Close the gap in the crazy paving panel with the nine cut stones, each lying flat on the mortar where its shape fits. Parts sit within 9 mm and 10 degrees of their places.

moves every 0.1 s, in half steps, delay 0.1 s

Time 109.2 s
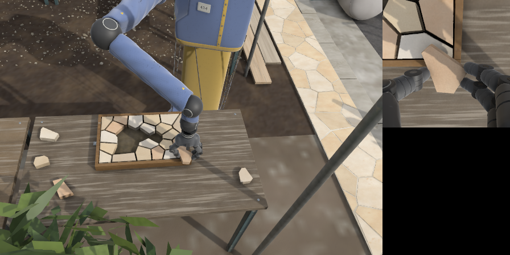C552 R512816459502600505600498509053t500461676i515539678m485536678e429685508

R432490540503460497500e445480531
R433490539503462497500e444480533
R430494540503462497500
R430492540502462496500
R431492538502460496500
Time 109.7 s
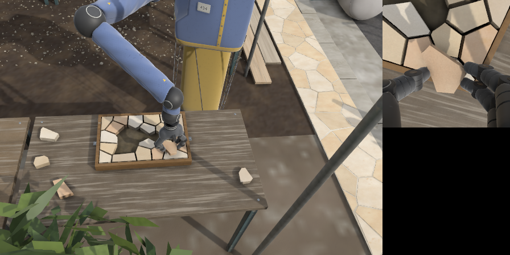C552 R494814469503600509590494543053t500461676i515539678m485536678e413679517

R430494540503460497500
R432494540503462497500e456482536
R430496540502462496500
R433494539502462496500
R430496540502460496500
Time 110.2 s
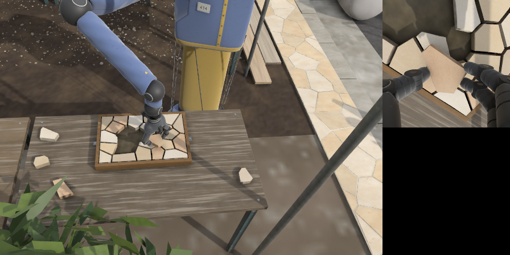C552 R475814479503599511569490572053t500461676i515539678m485536678e399674528

R431496538502462496500
R430498540503462497500e444522550
R430498540504462495500e445520552
R430500541502460494500
R430500540502460494500
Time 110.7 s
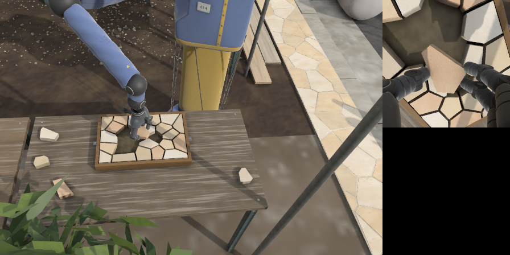C552 R456814489503599514539486591053t500461676i515539678m485536678e385675541

R435502539502462494500e457514549
R444504533502468496500e458530547
R453508528502474496500
R470514520501482498500
R484514511500490500500
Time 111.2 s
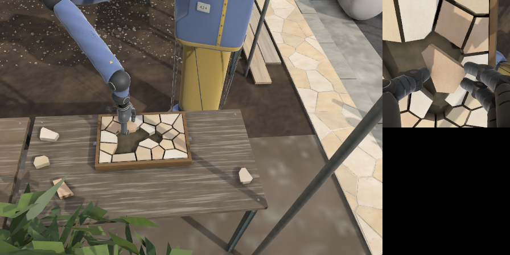C552 R440816498504599517508483598053t500461676i515539678m485536678e374679553

R497508503
hold
hold
hold
R503496503
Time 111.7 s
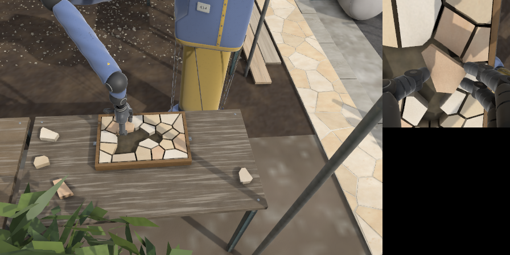C552 R438819499503599517504483598053t500461676i515539678m485536678e373680554

R503500503
R505504504498500499500
R504506502
R504506502
R502506501
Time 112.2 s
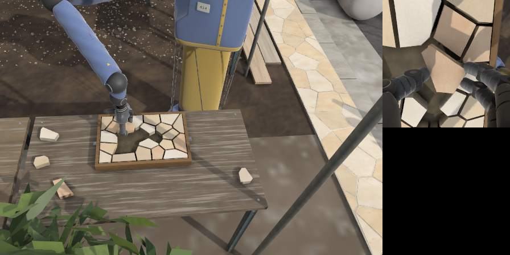C552 R438821499504599516504484599053t500461676i515539678m485536678e372681555

R502508501
R501508503
R503506503
R501506503
R502506501
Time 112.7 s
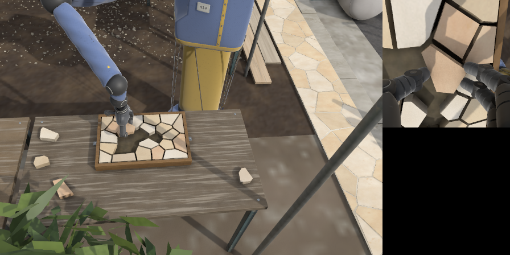C552 R438824499504599516504484599053t500461676i515539678m485536678e373682554

R504506502
R504506502
R501504503
R501502503
R502500501
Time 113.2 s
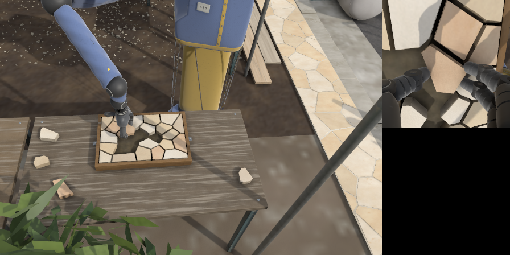C552 R438826499504599516504484599053t500461676i515539678m485536678e373684553

R504500502
R504500502
R502502501
R502496501
hold
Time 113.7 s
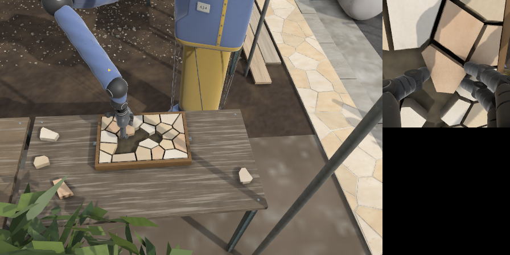C552 R438827499504599517504483599053t500461676i515539678m485536678e374684553

hold
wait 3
Ri500484497m500486497
Rt500509498i500492499m500493499
Rt500499500i500500501m500501500
Rt500498500i500502500m500502500
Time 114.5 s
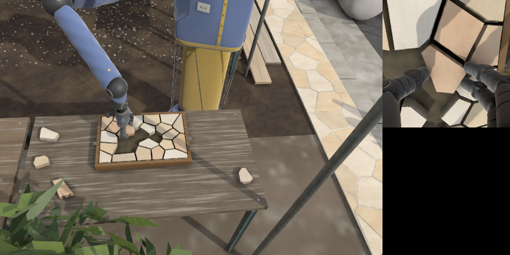C552 R438827499504599516504484599054t500461676i515539678m485536678e373684553

R504498502t500498500i500503500m500503500
Rt500496500i500505500m500507500
Rt500496500
Ri500503500
hold
